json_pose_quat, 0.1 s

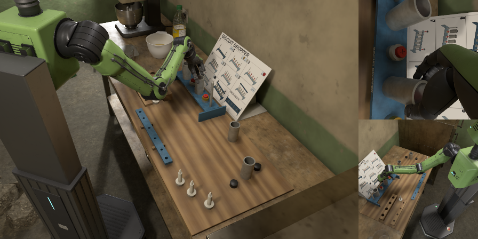R 573 -397 149, -25 -45 -86, 96 -1 -27, 44, tips 15 17 125, 24 77 125, 6 75 126, -10 40 66. Base. Camera -622 -697 969, 71 24 -66, 32 -95 0
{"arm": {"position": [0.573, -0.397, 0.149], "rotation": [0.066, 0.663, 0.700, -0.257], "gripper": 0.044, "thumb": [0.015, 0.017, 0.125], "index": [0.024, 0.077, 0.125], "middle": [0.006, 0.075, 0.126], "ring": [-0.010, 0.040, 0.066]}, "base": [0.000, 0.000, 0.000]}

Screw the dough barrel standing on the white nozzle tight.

{"arm": {"position": [0.572, -0.398, 0.148], "rotation": [0.026, 0.727, 0.646, -0.230], "gripper": 0.027, "thumb": [0.016, 0.036, 0.121], "index": [0.023, 0.067, 0.124], "middle": [0.006, 0.068, 0.123], "ring": [-0.010, 0.040, 0.063]}}
